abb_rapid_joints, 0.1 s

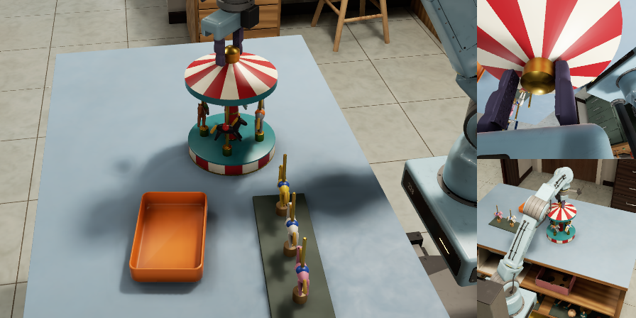R joints 33 27 34 75 -45 99 -164, 578 -106 1047, 0 1 -100, -72 -69 0, 42. Torso joints 388. Camera 749 939 1622, -13 -77 -62, -99 17 0
MoveAbsJ [33.0,27.4,34.4,74.8,-45.2,99.2,-164.2], vmax, fine, tool0;
g_MoveTo 42.5;
Set_torso [387.9];

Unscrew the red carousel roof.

MoveAbsJ [31.7,25.9,31.6,76.2,-42.9,98.0,-149.7], vmax, fine, tool0;
